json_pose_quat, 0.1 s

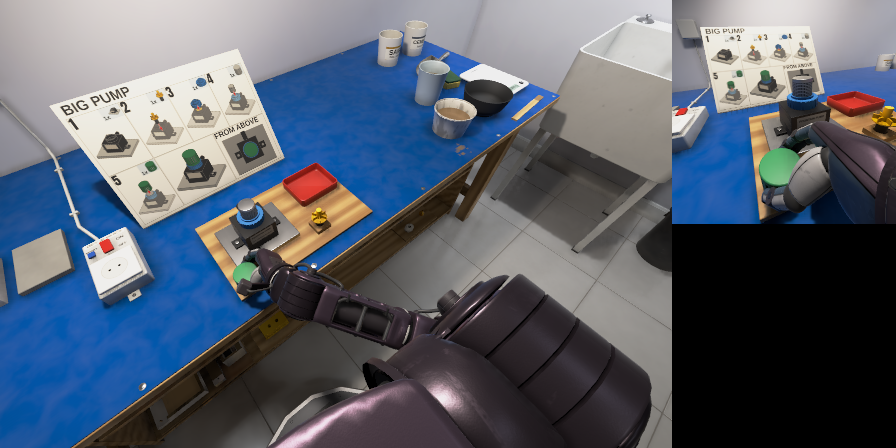R 440 -59 40, 40 57 -72, 82 -57 1, 44, tips 13 11 104, 20 67 106, 6 69 105, -8 36 47, -18 35 42. Base. Camera 109 -46 580, 48 -36 -80, -60 -80 0
{"arm": {"position": [0.440, -0.059, 0.040], "rotation": [0.171, -0.820, -0.434, -0.333], "gripper": 0.044, "thumb": [0.013, 0.011, 0.104], "index": [0.020, 0.067, 0.106], "middle": [0.006, 0.069, 0.105], "ring": [-0.008, 0.036, 0.047], "little": [-0.018, 0.035, 0.042]}, "base": [0.000, 0.000, 0.000]}

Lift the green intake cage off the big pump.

{"arm": {"position": [0.441, -0.059, 0.041], "rotation": [0.172, -0.820, -0.433, -0.333], "thumb": [0.013, 0.009, 0.104], "index": [0.020, 0.069, 0.106], "middle": [0.006, 0.071, 0.105]}}
